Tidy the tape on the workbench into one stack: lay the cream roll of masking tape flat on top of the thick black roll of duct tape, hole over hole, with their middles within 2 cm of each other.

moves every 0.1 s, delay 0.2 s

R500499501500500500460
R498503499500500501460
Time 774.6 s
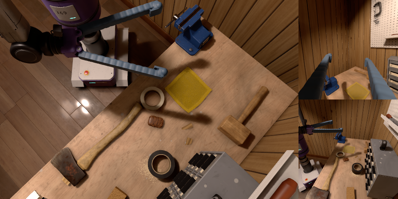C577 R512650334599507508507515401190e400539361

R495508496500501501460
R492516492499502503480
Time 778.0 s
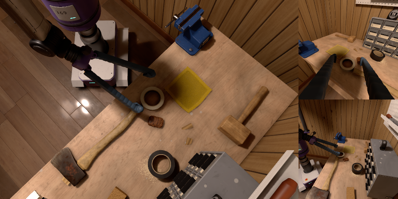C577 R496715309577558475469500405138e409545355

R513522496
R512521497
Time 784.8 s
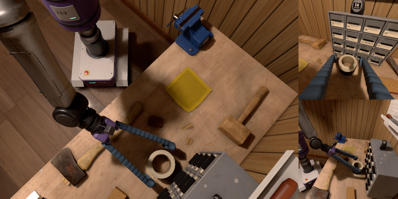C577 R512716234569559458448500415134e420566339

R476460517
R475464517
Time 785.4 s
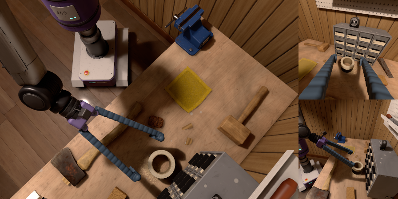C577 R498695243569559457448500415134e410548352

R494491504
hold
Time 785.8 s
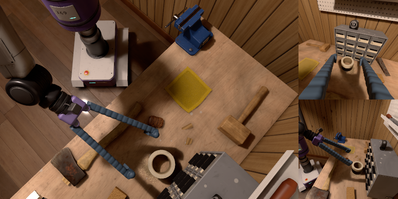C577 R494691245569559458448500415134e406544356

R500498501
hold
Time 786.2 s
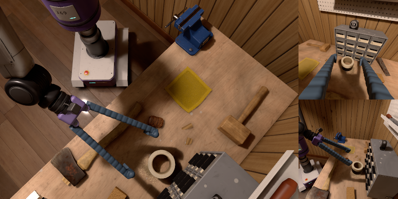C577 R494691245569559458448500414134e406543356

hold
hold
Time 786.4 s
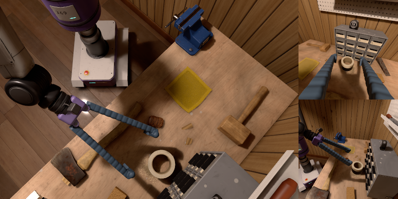C577 R494691245569559458448500414134e406543356

hold
hold
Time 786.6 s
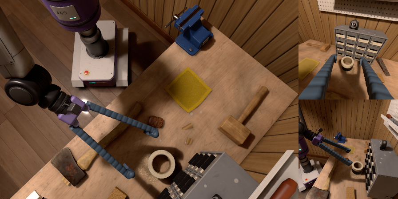C577 R494691245569559458448500414134e406543356

hold
hold
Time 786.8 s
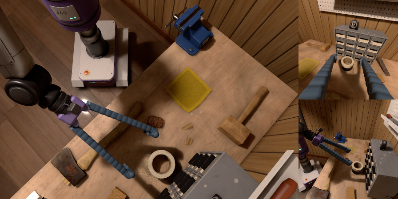C577 R494691245569559458448500414134e406543356

hold
hold
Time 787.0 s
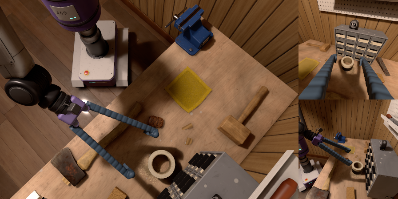C577 R494691245569559458448500414134e406543356

done
